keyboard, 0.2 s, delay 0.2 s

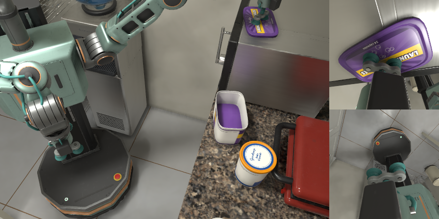R -273 678 386, 0 100 0, -90 0 -44, 40. L 339 563 860, 0 100 -1, -76 0 -65, 0. Camera 863, 0 78 62, 100 0 0

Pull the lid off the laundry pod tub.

L> z40
